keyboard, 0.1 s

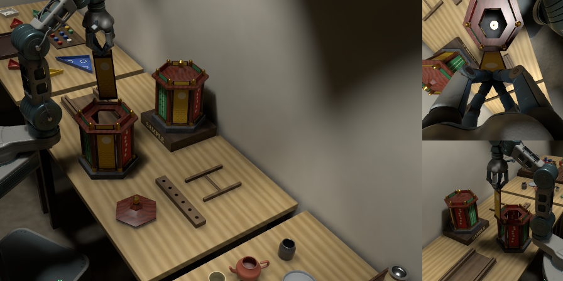R -334 815 1589, 5 100 5, -77 0 64, 5, tips 0 -12 156, 12 0 157, 0 12 157, -12 0 156. Base. Camera 1269, 5 60 80, 100 -8 0

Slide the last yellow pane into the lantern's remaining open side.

> d2 f1 s5 x5
